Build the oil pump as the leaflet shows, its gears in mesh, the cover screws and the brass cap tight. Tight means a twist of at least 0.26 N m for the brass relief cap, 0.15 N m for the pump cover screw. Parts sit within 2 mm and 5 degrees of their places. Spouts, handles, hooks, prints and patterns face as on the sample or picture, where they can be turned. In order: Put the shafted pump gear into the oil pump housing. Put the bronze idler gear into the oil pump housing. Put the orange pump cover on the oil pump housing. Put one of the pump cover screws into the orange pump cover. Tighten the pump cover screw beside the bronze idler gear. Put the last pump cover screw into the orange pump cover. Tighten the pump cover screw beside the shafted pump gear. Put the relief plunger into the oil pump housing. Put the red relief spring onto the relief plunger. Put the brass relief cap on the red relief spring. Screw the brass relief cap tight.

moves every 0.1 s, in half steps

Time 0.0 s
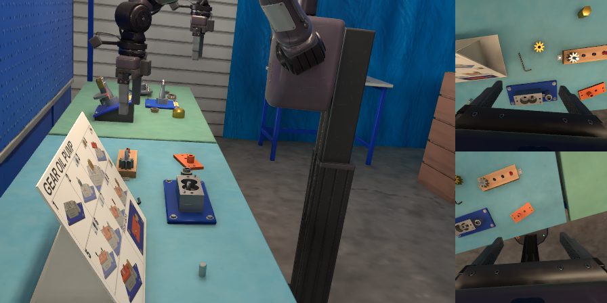C518 R481540615500600500504500600110e531453676 L448565519500600500504500600110e517477495

R503500502500500500460 L503498502
R502504513500504500460
R500514528500510500460
R497526549500520500500
R495538569500530500460e479528553
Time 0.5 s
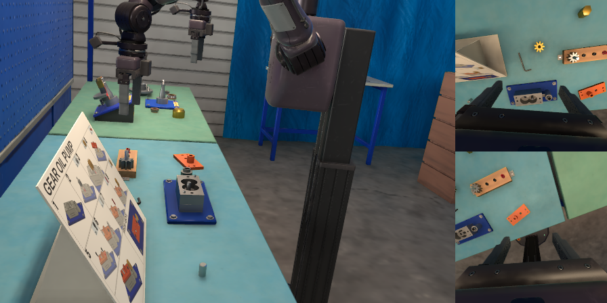C518 R480544622500600500515500599074e531454680 L448565519500600500504500600110e518477495

R493544581499540502460e468546572
R493550588499548502460e466560580
R492550590500554500460e478560575
R493548588500556500462
R494548587502558501500
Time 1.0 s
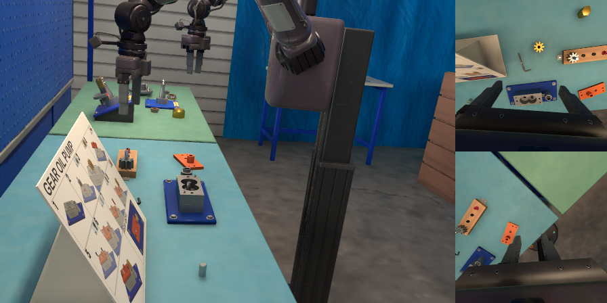C518 R477558646500600499560501580031e526468701 L448565520500600500504500600110e518477495

R495548585502560501500
R493548584500560500500
R492548586500558500500
R492548586502558501500
R492548586502558501500e513554542
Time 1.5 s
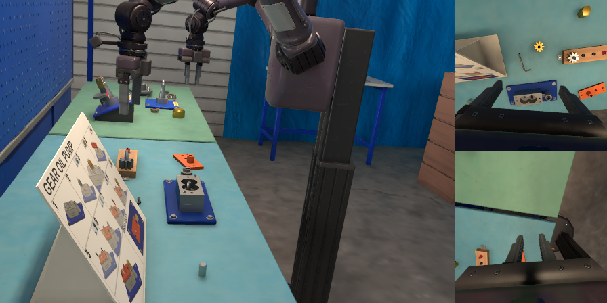C518 R475571669500600500593500536029e530481714 L448565520500600500504500600110e518477495

R492548586500556500500
R495550589500554500500
R493548588502550501500e517550531
R493546584502544501500e513552526
R492540569502534501500e510544519
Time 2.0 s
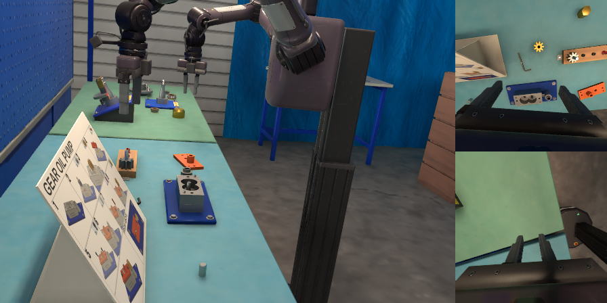C518 R473585693500600500599500489029e536496725 L448564520500600500504500600110e518477495

R496530551500522500500e505536512
R499516530500512500500e500524507
R500504512502506501500
hold
hold
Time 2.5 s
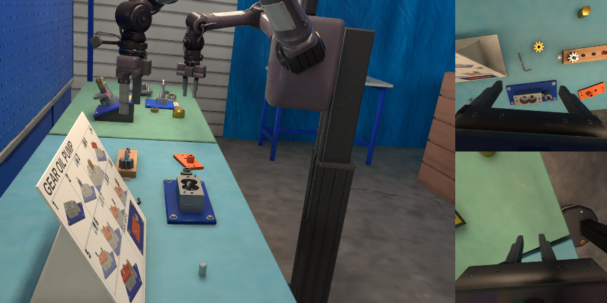C518 R472588698500600500598500481029e538502727 L448565520500600500504500600110e518477495

hold
hold
hold
R504496498
hold
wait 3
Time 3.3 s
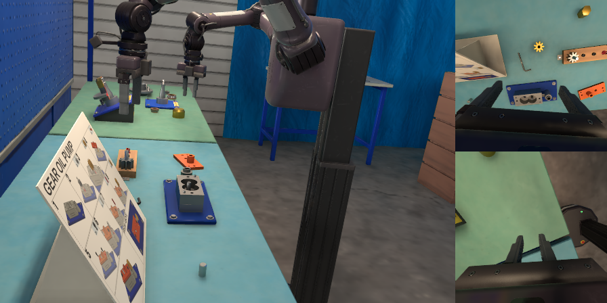C518 R472588698500600500598500481029e538502727 L448565520500600500504500600110e518477495

L503498495
L504496486
L506494478501498503500
L510494471501496503500
L512494463502496504500
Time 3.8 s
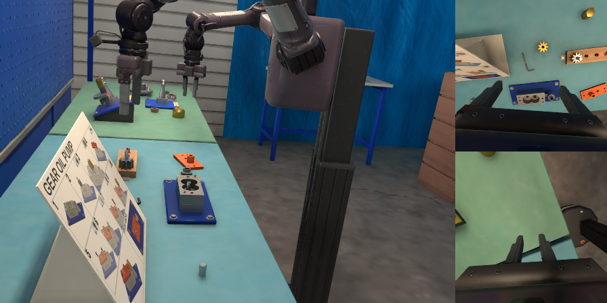C518 R472588698500600500598500481029e538502727 L449564514499600500502500600110e520478492

L513492457e524500486
L518494453503496502500e526498487
L522494450505496503500e532504481
L525498448507496504500e535510476
L528502447507496504500e536514474
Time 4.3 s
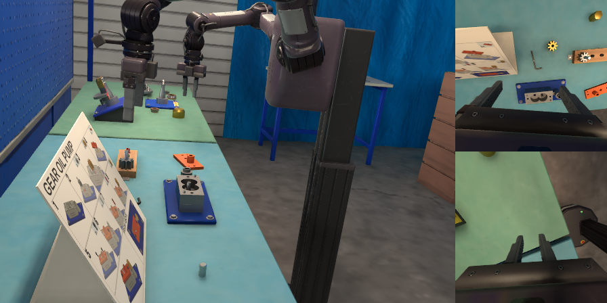C518 R472588698500600500598500481029e538502727 L453562502496600505499495600110e530479486

L532506449509498505500e538520474
L534512453510498503500e539526472
L535520460512500503500e537530473
L535526467514500504500e537536473
L535534479516502505500e537544473
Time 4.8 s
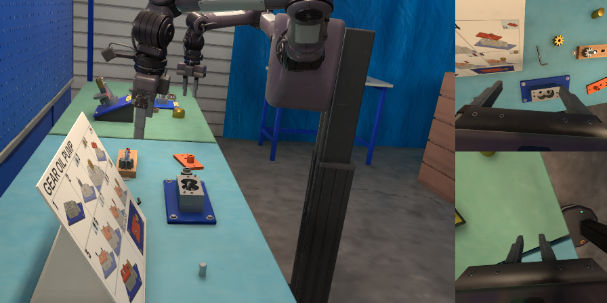C518 R472588698500600500598500481029e538502727 L463568490492598518498482598110e542488478

L534538489519502504500e534550473
L530544501520504505500
L522548515520504505500
L515550527520504505500e512562484
L507550541520506505500e505572484
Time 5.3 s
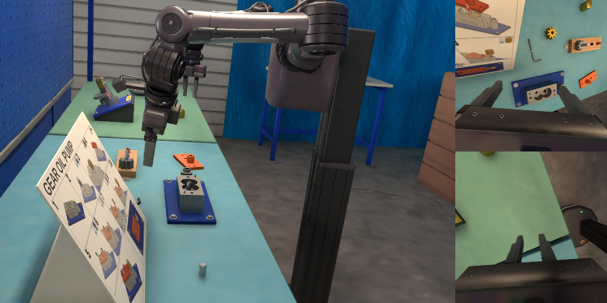C518 R472588698500600500598500481029e538502727 L468581493488592537503463593110e550503471

L501550554523510504500e494576487
L496546567523512504500e483574493
L489542579520514505500
L483536589518518506500e463570500
L483532598516522505500e456564509
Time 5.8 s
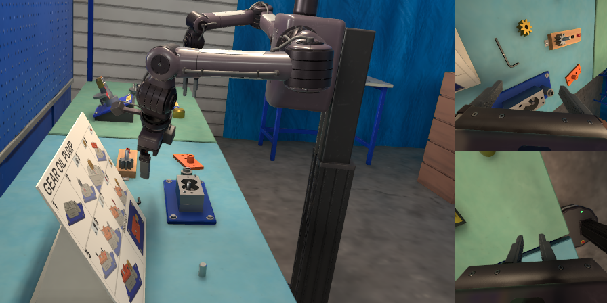C518 R472588698500600500598500481029e538502727 L464593514492583556518446582110e545522470

L478520607515526506500e445554515
L480514611512528507500e436548519
L483510610508530507500e433536524
L485504607505532507500e428524528
L488496601501534510500e426516532
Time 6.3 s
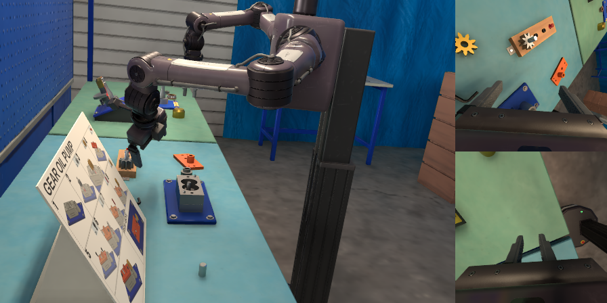C518 R472588698500600500598500481029e538502727 L459597543504578563543442569110e528533475

L491494596498534511500e424504535
L494492587494534510500e425490538
L496490576490534513500e427478539
L497490565488534514500e432474542
L499490555486532513500e436466544
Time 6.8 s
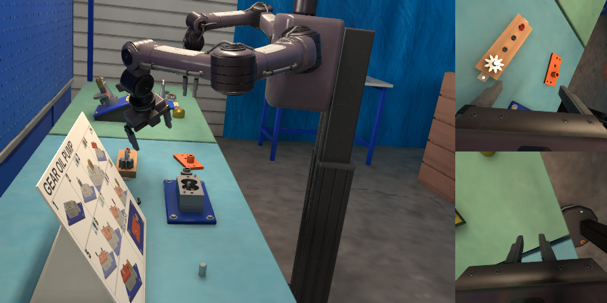C518 R472588698500600500598500481029e538502727 L457595565515583553570453554110e510530485

L498490543483530513500e443458543
L495492532480528514500e449454544
L492490521480526514500e454454543
L491488511479524513500e461450540
L489488503479522513500e467444546
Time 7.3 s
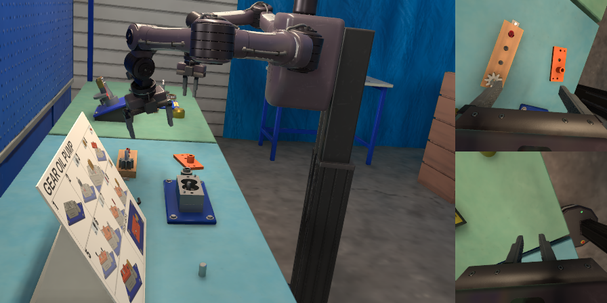C518 R472588698500600500598500481029e538502727 L454592572514594532587472541110e497517496

L489490496479518513500e475448539
L487486490479516513500e481448537
L486486485479514513500e484454537
L484486484481512512500e487460534
L487486483483510509500e492460530
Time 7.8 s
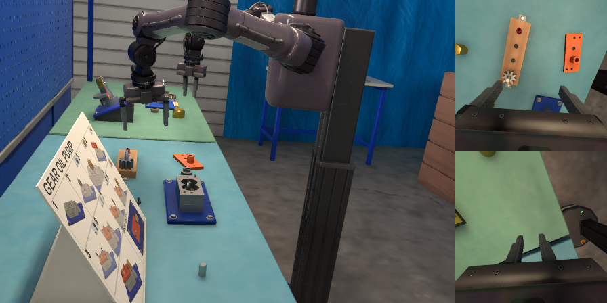C518 R472588698500600500598500481029e538502727 L450589569506599512594490532110e493503505

L488486481483510509500e493466528
L488486481486508508500e496472523
L490490485490506506500e496480519
L493490489493504505500e497482517
L494492490494502503500e497486512
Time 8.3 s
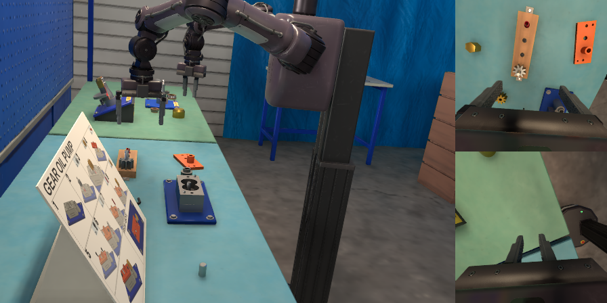C518 R472588698500600500598500481029e538502727 L446586565501600501596499527110e492496510

L500496493496500502500e497494510
hold
L502498497
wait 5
L504498498
hold
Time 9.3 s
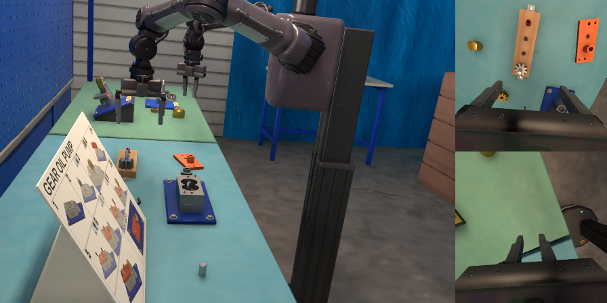C518 R472588698500600500598500481029e538502727 L446586565500600500596500527110e492495510

L504498498
hold
hold
B499503503
B497511513
B496518521
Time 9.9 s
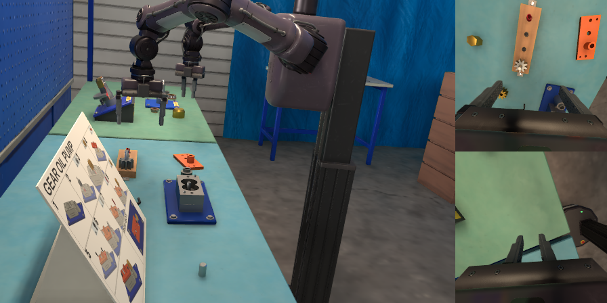C518 R470589694500600499599500483029e536502724 L448585560500600499595500530110e494495507

R504494489 B496517519
hold
hold
hold
hold
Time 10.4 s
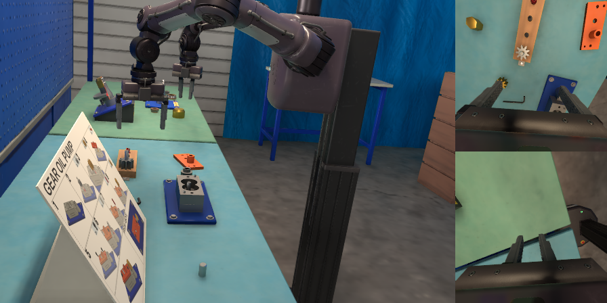C518 R469588687500600500599500486029e533502719 L449586553500600500595500532110e498495500

hold
hold
hold
hold
hold
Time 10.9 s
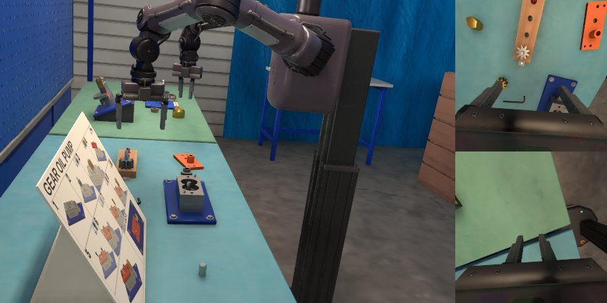C518 R469588686500600500599500486029e533502719 L450586552500600500595500532110e498495500

hold
L496504507500510500460
L488512511500522500460
L480518516500538500460
L474524522500554500460
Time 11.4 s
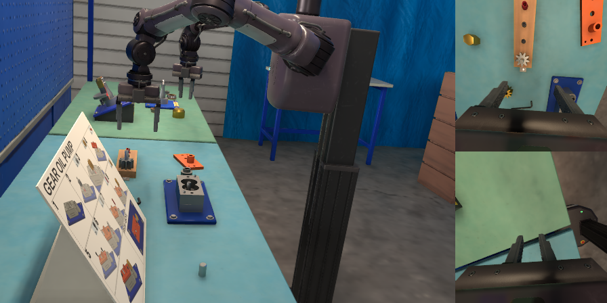C518 R469588687500600500599500486029e533502719 L446589555500600500599500511083e496495504

L471528527500568500460
L472530529502572501460e476502551
L475536524502568501460
L481540519501558503500
L489540510499534502500
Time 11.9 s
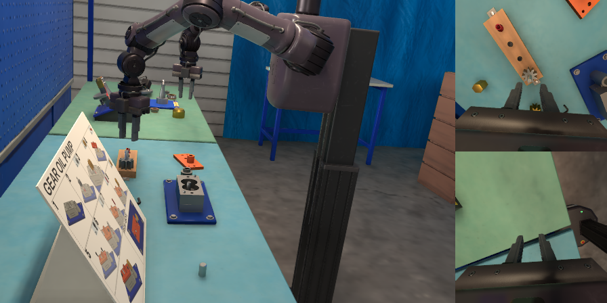C518 R469588687500600500599500486029e533502719 L439599563500600500588500453030e490497516

R502496497 L496536502
L501526498
L504512498502500501500
hold
hold
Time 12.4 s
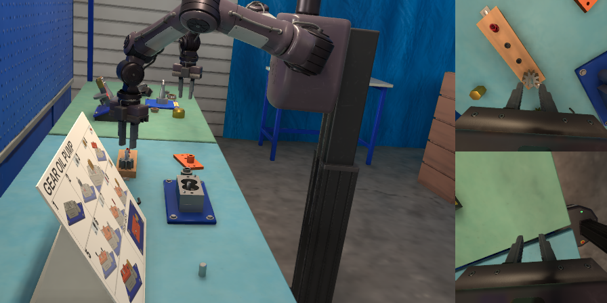C518 R469588687500600500599500486029e533502719 L438604563500600500587500451030e489500517

hold
L499518497
L499536497
L501538498500498500500e490534508
L503528499e492532505
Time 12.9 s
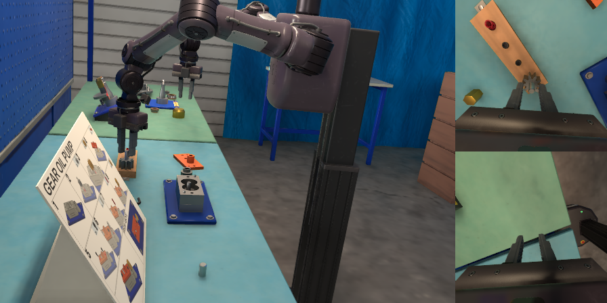C518 R469588687500600500599500486029e533502719 L438610563500600500588500452030e487504518

L502514497e495520504
Le497510505
R504498498 L504500498
L503500499500500500470
hold
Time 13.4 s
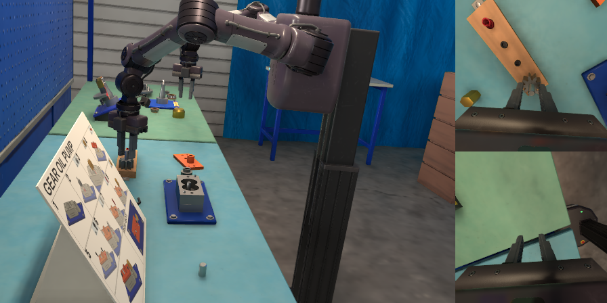C518 R469588687500600500599500486029e533502719 L438612563500600500588500452030e487507517

hold
hold
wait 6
L502498497
hold
hold
